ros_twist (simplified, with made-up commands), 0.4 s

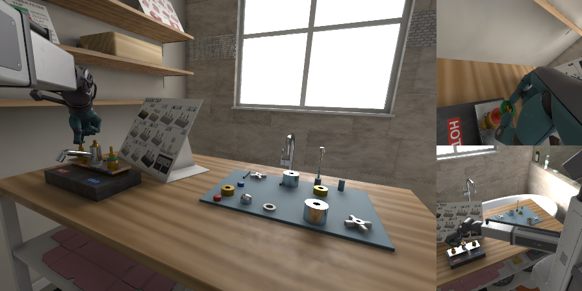R 528 590 115, -5 7 -100, 63 78 3, 2, tips 18 32 104, 18 65 105, 7 32 73, -8 29 66, -17 31 58. Base. Camera 201 -141 273, 83 52 -22, 54 -84 3

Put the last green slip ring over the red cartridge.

twist: {linear: {x: -0.002, y: 0.001, z: -0.045}, angular: {x: 0.00, y: 0.00, z: 0.00}}
gripper: {position: 0.000}
thumb: {thumb_x: 0.000, thumb_y: 0.000, thumb_z: 0.000}
index: {index_x: 0.000, index_y: 0.000, index_z: 0.000}
middle: {middle_x: 0.000, middle_y: 0.000, middle_z: 0.000}
ring: {ring_x: 0.000, ring_y: 0.000, ring_z: 0.000}
little: {little_x: 0.000, little_y: 0.000, little_z: 0.000}
cmd_vel: {linear: {x: 0.000, y: 0.000}, angular: {z: 0.000}}
